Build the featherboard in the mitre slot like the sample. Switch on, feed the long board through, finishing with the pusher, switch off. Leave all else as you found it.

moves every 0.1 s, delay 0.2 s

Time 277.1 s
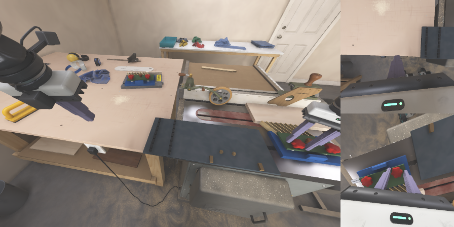C544 R629605312500600500419500559047e639546238 L438571315500595531600499500000e375534262 E500544

R500500500501555500490
R500500500501557500490
R500500500500557500490
R500500500500557500500
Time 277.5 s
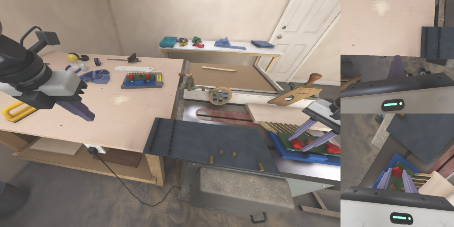C544 R629605311500600500478500597038e639546237 L438571315500595531600499500000e375534262 E500544

R500500500500557500500
R500499500500557500500
R500499500500557500500
R500499500500557500500
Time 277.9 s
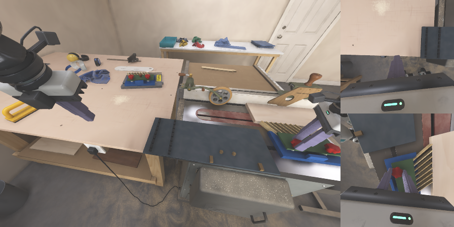C544 R629605312500600500559500580038e639546238 L438571315500595531600499500000e375534262 E500544

R500499500500557500500
R500499500500557500500
R500499500500557500500
R499499500500557500500
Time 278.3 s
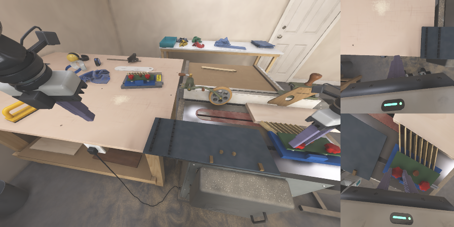C544 R629605312500600500598500518038e639546237 L438571315500595531600499500000e375534262 E500544

R499499500500556500500e501496501
R499499500500556500500
R499499500500557500500
R499499500500554500500
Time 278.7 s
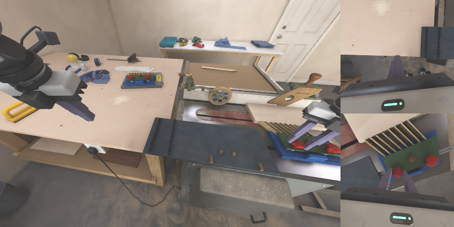C544 R629605312500600500578500438038e639546237 L438571315500595531600499500000e374534262 E500544

R499499499500536500500
hold
hold
hold
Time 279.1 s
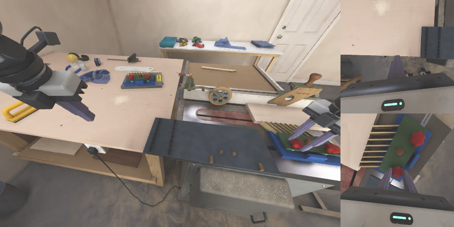C544 R629605311500600500519500402038e639545237 L438571315500595531600499500000e375534262 E500544

hold
R501499500500506500500
R501499500500512500500
R500499500500522500500
R500499500500532500500
R500499500500538500500
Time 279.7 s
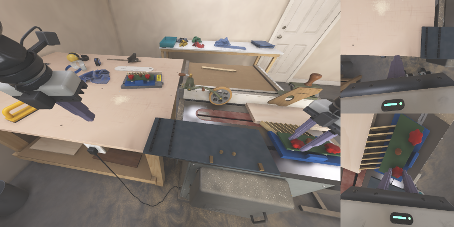C544 R629605312500600500511500401038e639546237 L438571315500595531600499500000e375534262 E500544

R500499500500537500500
R500499499500525500500
hold
hold
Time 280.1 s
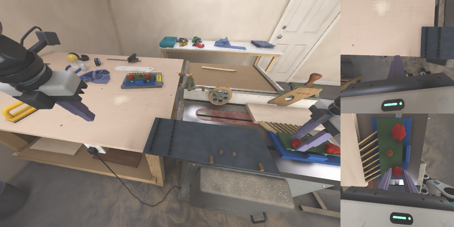C544 R629605312500600500466500406039e639546238 L438571315500595531600499500000e375534262 E500544

R500500499500503500533
hold
hold
hold
hold
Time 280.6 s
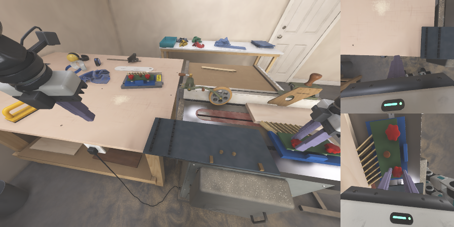C544 R629605312500600500460500409038e639546237 L438571315500595531600499500000e375534262 E500544

R500500500
R500498500
R499491500500497500500
R497485500500491500500
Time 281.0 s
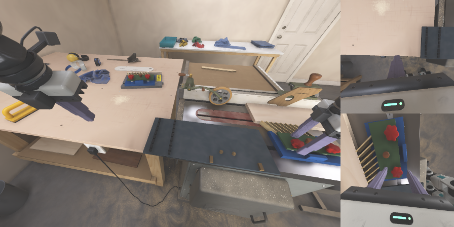C544 R629605311500600500458500409071e639546237 L438571315500595531600499500000e375534262 E500544

R495488501500476500500
R494494501500461500500
R492498500500454500500
R491500500500452500500
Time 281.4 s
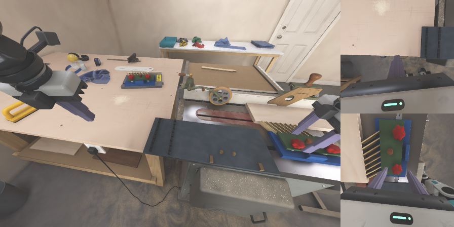C544 R628600312500600500474500403071e639546238 L438571315500595531600499500000e375534262 E500544

R492501500500452500500
R492500501500452500500
R491500501500451500500
R492500500500451500500
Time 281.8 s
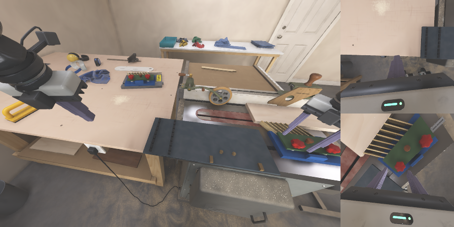C544 R625600312500600500544500410071e639546239 L438571315500595531600499500000e375534262 E500544

R492500500500452500500
R492500500500452500500
R491500501500451499500
R491500501500451499500e499500505
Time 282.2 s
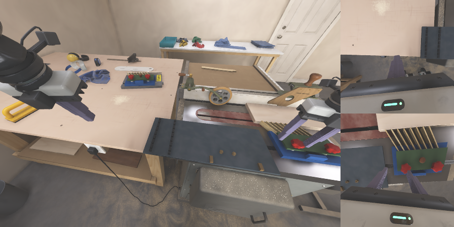C544 R620600312500600500596500472071e639547240 L438571315500595531600499500000e375534262 E500544

R492500500500452500500e500497502
R492500500500452500500
R492500500500452500500
R492500500500452500500 L500500500
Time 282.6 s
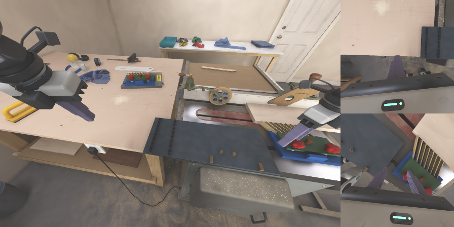C544 R617600312500600500590500544071e639547241 L438571315500595531600499500000e375534262 E500544

R492500500500453500500
R492501500500456500500
R495504500500468500500
R497507500500482500500
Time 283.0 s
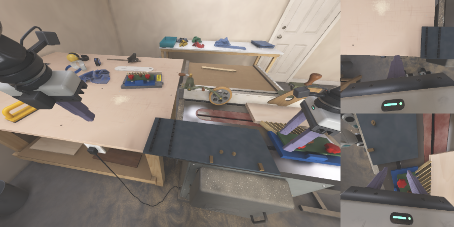C544 R613600312500600500539500592071e638548242 L438571315500595531600499500000e375534262 E500544

R499505500500492500500
hold
hold
hold
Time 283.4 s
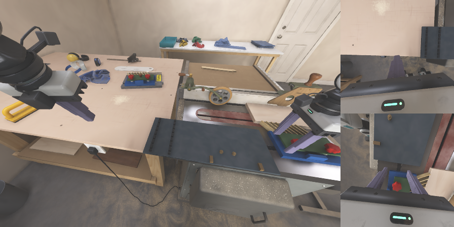C544 R612602312500600500515500599071e638548243 L438571315500595531600499500000e375534262 E500544

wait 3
R500511500500500500532
R500522499
R500527498
R499526498500501499500
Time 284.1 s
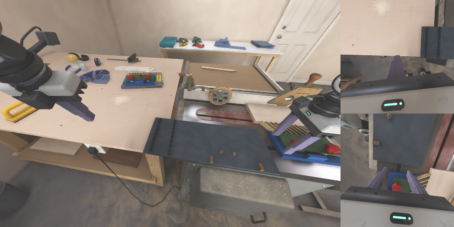C544 R612605312500600500515500599071e638548242 L438571315500595531600499500000e375534262 E500544

R496521499
R492514501
R488507502
R482502504
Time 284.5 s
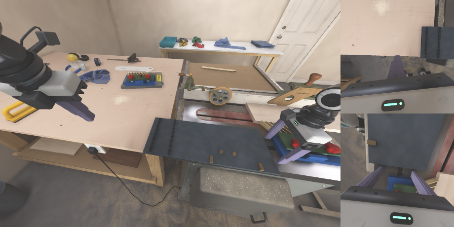C544 R611615311501600500516500599103e638550241 L438571315500595531600499500000e375534262 E500544

R470500507
R460499509500500501500
R455499510
R453500510
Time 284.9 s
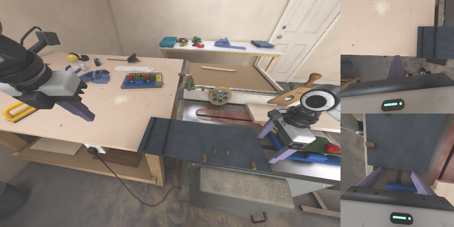C544 R601616313501600500516500599103e636554246 L438571315500595531600500500000e374534262 E500544

R453500511e482515532
R453500511e480512532
R454499511
R454500511
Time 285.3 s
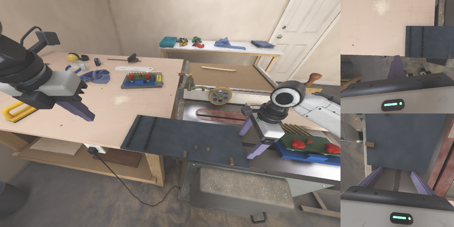C544 R582616318501600500516500599103e630561259 L438571315500595531600500500000e374534262 E500544

R453500510e475506530
R454500510e475499530
R454499510e474495529
R454499510e473493528
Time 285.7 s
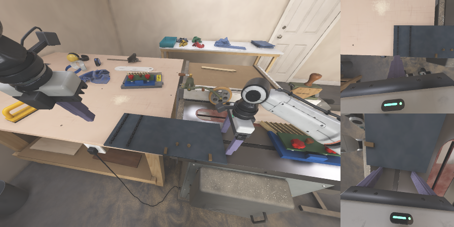C544 R562616322501600500516500599103e619565273 L438572315500595531600500500000e374534262 E500544

R455500511
R455500511
R455499510
R455500510
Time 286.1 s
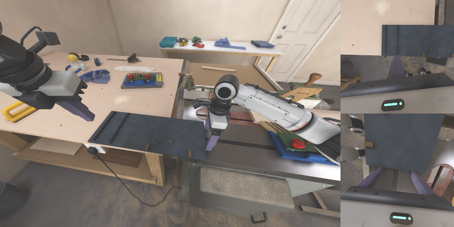C544 R543616326501600499516500599103e606563286 L438571315500595531600500501000e375534262 E500544

R455501511
R455500511
R455499510
R455499510501499501500
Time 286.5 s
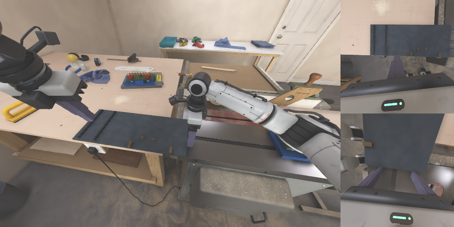C544 R524616331501600499516500599103e589564295 L438571315500595531600500501000e374534262 E500544

R454500510
R454501510
R454501511
R456500511
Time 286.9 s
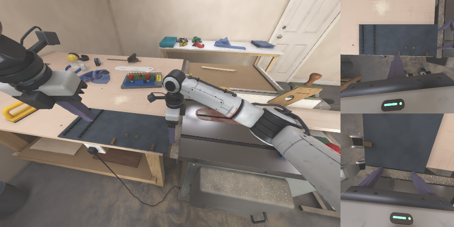C544 R504616335501600499515500599103e570562300 L438571315500595531600500501000e374534262 E500544

R464499508
R473499506
R479500505
R482500504
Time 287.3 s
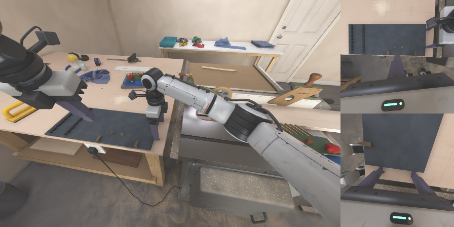C544 R489616338501600499515500599103e551559300 L438571315500595531600500501000e375534262 E500544

R489500502
hold
hold
hold
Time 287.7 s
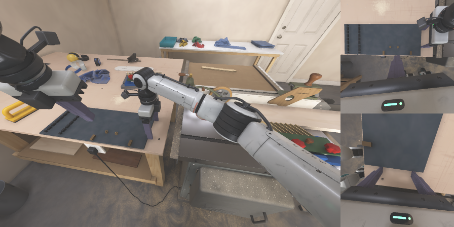C544 R481616340501600500515500599103e543557299 L438571315500595531600499500000e375534262 E500544

hold
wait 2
R502500500
hold
hold
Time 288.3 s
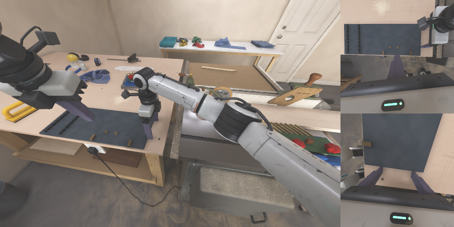C544 R481616340500600500515500599103e544557299 L438571315500595531600499500000e375534262 E500544

hold
R508491499500500500460e509494504
R516481498500500500460
R523470497500500500460
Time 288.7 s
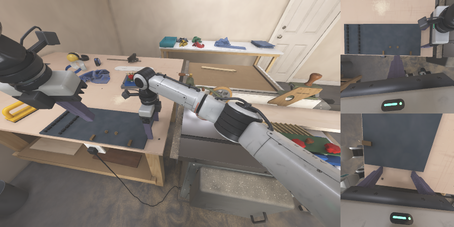C544 R482616340500600500515500599103e544557299 L438571315500595531600499500000e375534262 E500544

R526464496
R530460495499500500460e530476507
R534461493499502500460e540465505
R541467489502513502460e553467501
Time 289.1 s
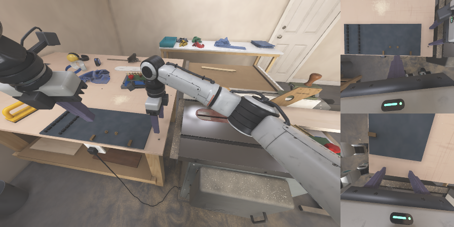C544 R489607339500600501515499599082e554553301 L438572315500595531600499500000e374534262 E500544

R548473485504526504460e564472494 Le500500500
R555479482505532505464e568481486
R558481481505534505500
R559482481505535505500
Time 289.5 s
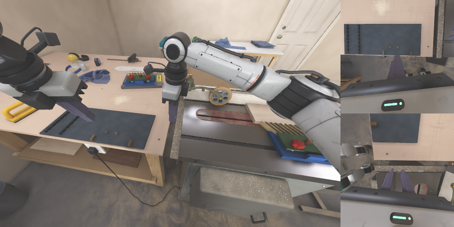C544 R508590334497600505534496594017e577540302 L438572315501595531600499500000e375534262 E500544

R560483481505536505500
R560483481505536506500
R560482481505535506500
R559483481505534505500e545493455
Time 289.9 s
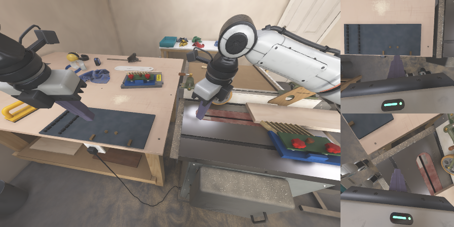C544 R534581326494598517577493564000e605537290 L438571315501595531600499500000e375534262 E500544

R556484482505533504500e538493455
R545487486504527504500
R532491490503518503500
R516495496501510501500
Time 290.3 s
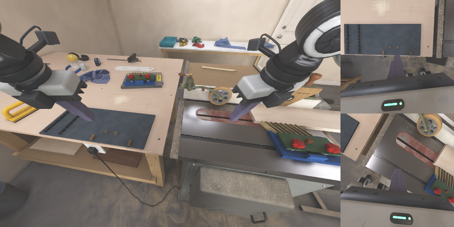C544 R559574318497596528598497518000e625536271 L438571315501595531600499500000e374534262 E500544

R505498499
hold
hold
hold
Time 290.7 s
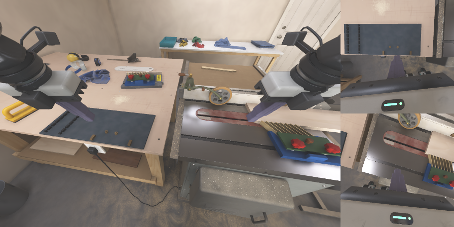C544 R568571315500595531600500500000e630536263 L438571315500595531600499500000e375534262 E500544

B499500496
B497500489
B495500482
B493500474
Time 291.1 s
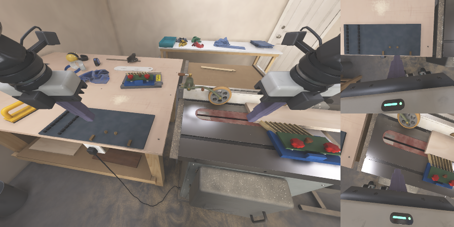C544 R568571315500595531600500500000e630535264 L438571315500595531600499500000e374534262 E500544

B492500467
R501500500 L501500500 B490500460
B488501453
B486501447
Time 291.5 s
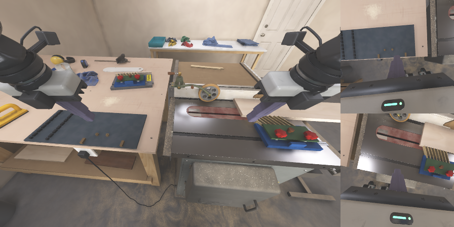C544 R568571315500595531600500500000e629535266 L438571315500595531600499500000e374534261 E500544

R500500499 B485501442
B484501437
B483501432
B481501427
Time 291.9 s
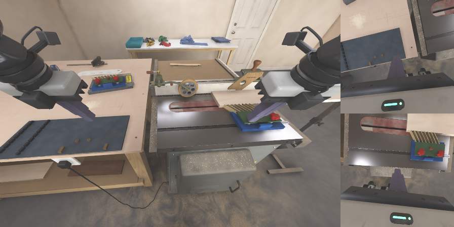C544 R568571315500595531600500500000e629536267 L438571315500595531600499500000e374534260 E500544

L501500500 B480501424
B480502422
B480502420
R500500500 B479502418
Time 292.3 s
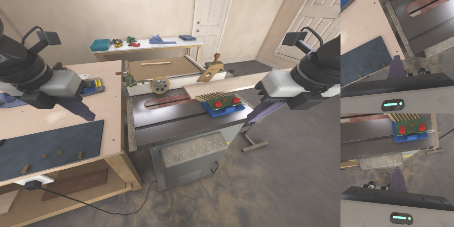C544 R568571315500595531600500500000e629536268 L438571315500595531600499500000e373534260 E500544

B479501417
L500499500 B479501418
B479502419
B480502420
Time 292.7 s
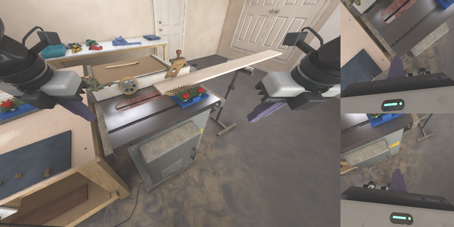C544 R568571315500595531600500500000e629536268 L438571316500595531600499500000e373534260 E500544

B481501422
B481501425
B481501429
B483501433
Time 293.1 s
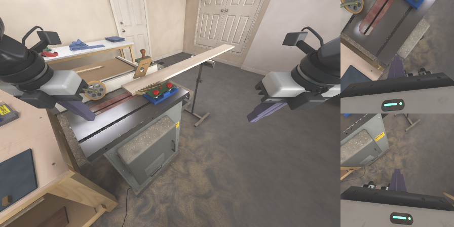C544 R568571315500595531600500500000e629536268 L438571316500595531600499501000e373534260 E500544

B484501438
B486501443
B487501449
R499500500 L499500499 B488501455
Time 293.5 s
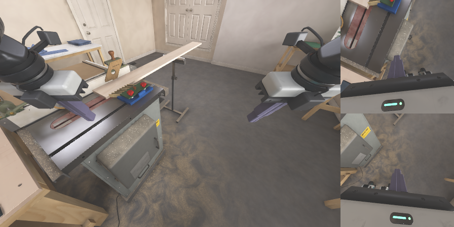C544 R568571315500595531600500500000e629536266 L438571316500595531600500501000e374534261 E500544

B490500461
B492500468
R500500501 B494500476
B496500484
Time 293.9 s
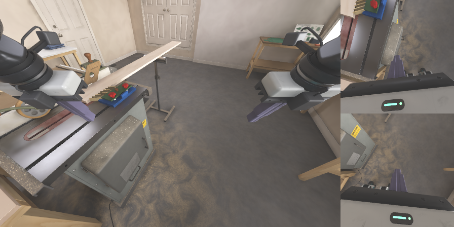C544 R568571315500595531600500500000e630536265 L438571315500595531600499500000e374534262 E500544

R499500501 L499500500 B498500491
R499500501 L499500500
hold
hold
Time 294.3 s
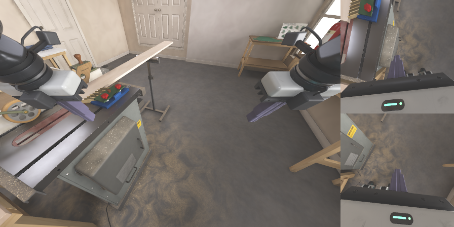C544 R568571315500595531600500500000e630536264 L438571315500595531600500500000e375534262 E500544

hold
hold
B503500499
B508500498
B514500496
